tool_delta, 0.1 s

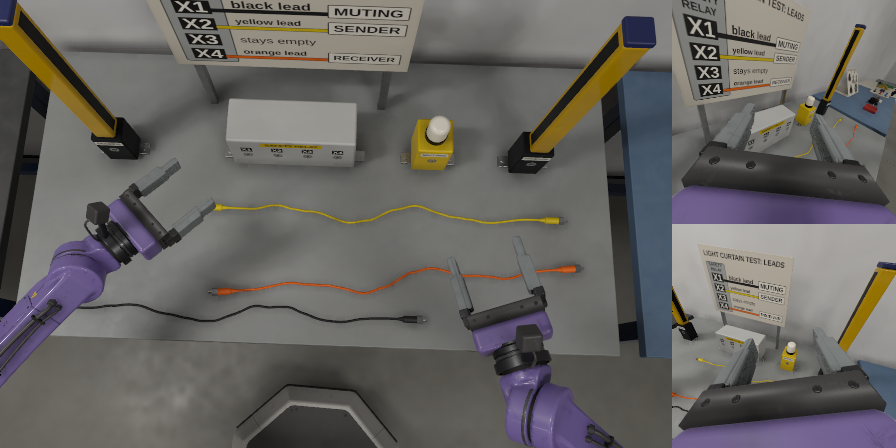R 207 805 152, -22 18 96, 92 -29 26, 78. L -225 918 287, 73 10 67, 68 -2 -73, 78. Base. Camera 1217, 1 97 24, 100 -1 0

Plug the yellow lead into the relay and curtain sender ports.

R489505506493496503500 L493503508507500497500 B500500500
